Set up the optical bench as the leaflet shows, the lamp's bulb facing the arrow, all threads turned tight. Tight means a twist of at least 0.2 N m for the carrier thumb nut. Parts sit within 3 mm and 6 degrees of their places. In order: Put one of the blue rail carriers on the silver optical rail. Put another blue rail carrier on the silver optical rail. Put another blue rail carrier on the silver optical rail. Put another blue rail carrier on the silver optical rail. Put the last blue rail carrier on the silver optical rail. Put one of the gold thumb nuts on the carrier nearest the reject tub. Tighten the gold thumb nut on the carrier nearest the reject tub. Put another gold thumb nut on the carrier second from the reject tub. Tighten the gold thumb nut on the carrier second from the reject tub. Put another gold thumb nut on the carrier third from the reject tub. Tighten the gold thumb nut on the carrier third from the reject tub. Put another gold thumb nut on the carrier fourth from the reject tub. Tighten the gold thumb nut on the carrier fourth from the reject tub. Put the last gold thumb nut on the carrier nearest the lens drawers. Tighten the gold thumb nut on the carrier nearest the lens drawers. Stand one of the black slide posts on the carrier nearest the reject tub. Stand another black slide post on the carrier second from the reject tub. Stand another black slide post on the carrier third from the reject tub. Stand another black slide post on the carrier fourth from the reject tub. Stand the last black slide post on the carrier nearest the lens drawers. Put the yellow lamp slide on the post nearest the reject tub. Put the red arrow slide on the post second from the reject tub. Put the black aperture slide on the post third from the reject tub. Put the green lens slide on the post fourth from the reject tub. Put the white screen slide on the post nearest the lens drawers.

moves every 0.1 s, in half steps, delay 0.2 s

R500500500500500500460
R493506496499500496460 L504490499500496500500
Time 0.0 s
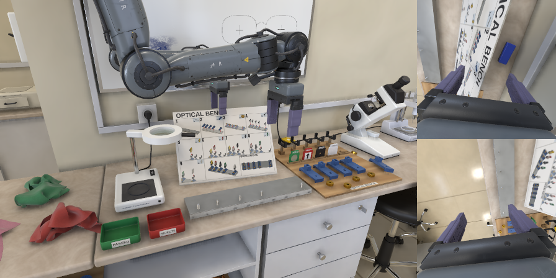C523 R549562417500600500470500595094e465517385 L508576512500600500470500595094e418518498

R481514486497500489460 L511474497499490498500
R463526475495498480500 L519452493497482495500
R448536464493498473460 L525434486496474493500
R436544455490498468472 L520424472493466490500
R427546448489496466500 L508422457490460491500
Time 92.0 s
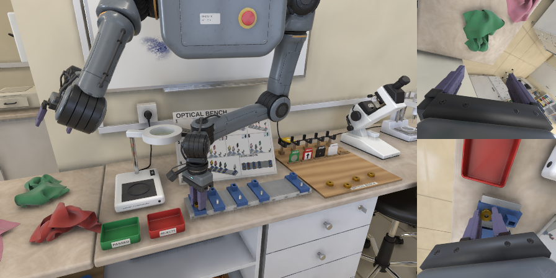C523 R488630421500600500444500583026e557559468 L351578471444582492435450443094e422539395

R498500499500612500500
R498500499500614500500
R498500499500614500500
R498500499500614500500
R498500499500614500500
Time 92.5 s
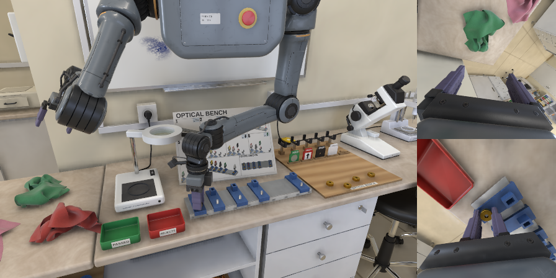C523 R488630421500600500542500591026e564560466 L351578471444582492435450443094e422539395

R498500499500614500500
R498500499500614500500
R498500499500614500500
R500500500500612500500e505498476
R500500500500612500500
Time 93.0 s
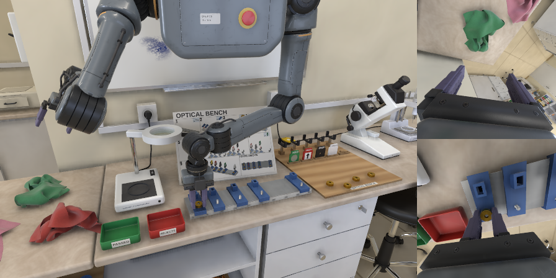C523 R488630421500600500600500504026e566560463 L351578471444582492435450443094e422539395

R500500500500614500500
R500500500500614500500
R500500500500614500500
R500500500500614500500
R500500500499614502500
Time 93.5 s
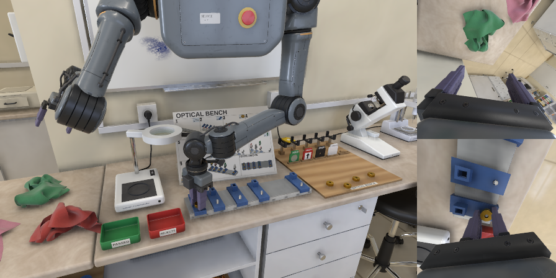C523 R488630421500600500549500413026e565559456 L351578471444582492435450443094e422539395

R498498499499614502500e494490440
R498498499498614499500
R498500499498614499500
R498500499500614500500
R501500498500614500500e497476429
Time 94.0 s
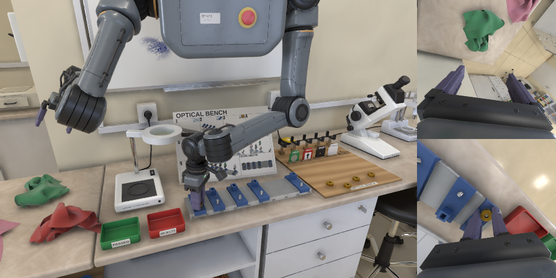C523 R488630421500600500445500417026e563556440 L351578471444582492435450443094e422539395

R501500498500614500500
R498500499500612500500
R499500498500600500500e496472447
R499500498500578500500
R500498500500544500500
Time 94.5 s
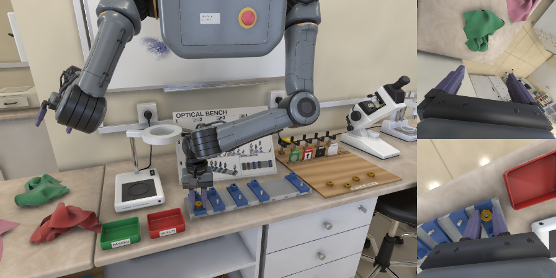C523 R488630421500600499400500508027e562549422 L351578471444582492435450443094e422539395

R500498500500516500500
hold
hold
R500498500500500500510
hold
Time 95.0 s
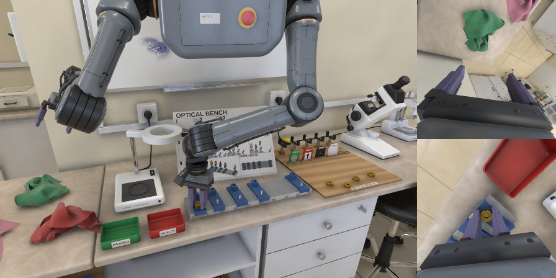C523 R488630421500600500407500536026e561547419 L351578471444582492435450443094e422539395

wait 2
R500500500
hold
R500498500
R504480501499498502500
R513464504499492504500e519496491
R548468514498478506500e559488481
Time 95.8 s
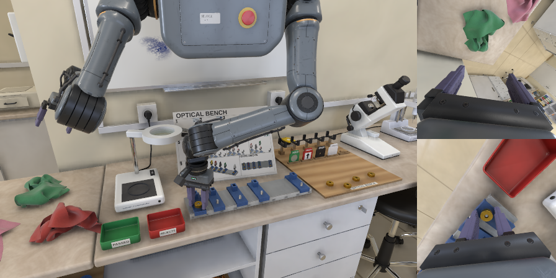C523 R488629421500600500407500536036e562547419 L351578471444582492435450443094e422539395

R584482526499464510500e606486492
R609492535501456511500
R616498539502452509500
R618502539502452507500
R618502537503452505500
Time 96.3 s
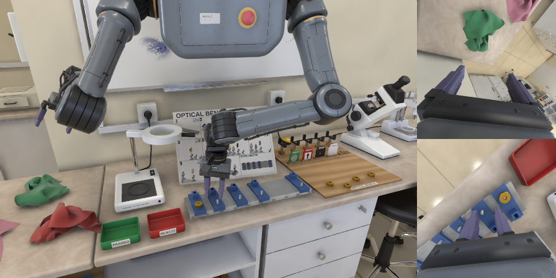C523 R507623427492600498401493507036e591544421 L351578471444582492435450443094e422539395

R621500536503452503500e635450573
R618500537505452504500
R618500539505452504500
R618500537503452503500
R618500537504452501500
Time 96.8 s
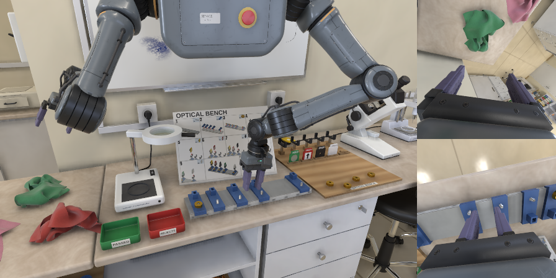C523 R540623437490599497408490461036e627529440 L351578471444582492435450443094e422539395

R618502537506454502500
R618502537506454500500
R618500537504452499500
R618500537504452499500
R620500538504452499500
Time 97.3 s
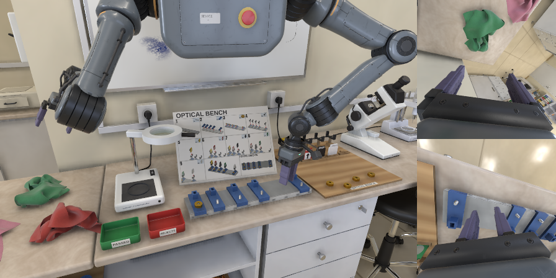C523 R573623447491600497435492424036e645505460 L351578471444582492435450443094e422539395

R620500538505452497500
R620500538505452497500
R619500536503452497500
R618500537503452497500
R618502537505452497500
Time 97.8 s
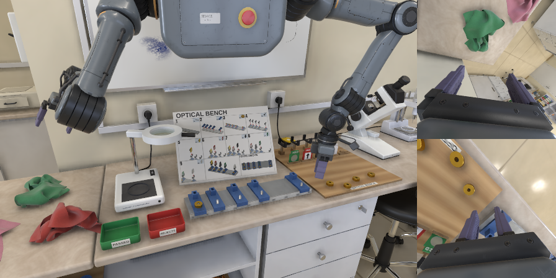C523 R607623457494600498476496403036e649486472 L351578471444582492435450443094e422539395

R620500538505454497500
R620500538503454497500
R620500540503452497508
R614504536501452496500
R609508533501456496500
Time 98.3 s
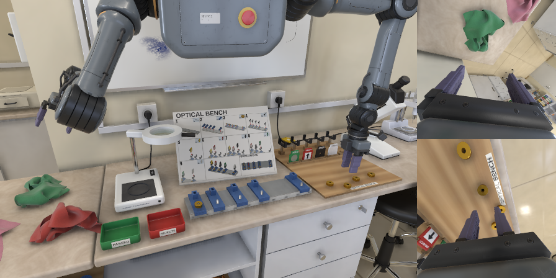C523 R640624467497600499522500402036e649479477 L351578471444582492435450443094e422539395

R584512526501466496500
R557512518501476496500
R526508510501488498500
hold
hold
